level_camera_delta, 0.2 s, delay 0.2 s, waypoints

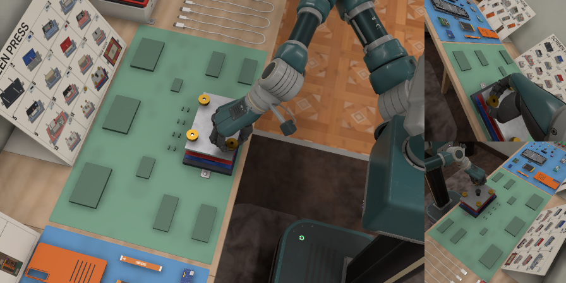R 67 961 539, 0 100 0, -96 0 -29, 22, tips 15 25 124, 24 62 126, 7 63 125, -10 43 56, -22 42 51. Base. Camera 1051, 2 87 49, 100 -2 0

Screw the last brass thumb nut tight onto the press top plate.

R500500501500532499485t500511498i500496499m499493498r500500500l500500500 B500500500
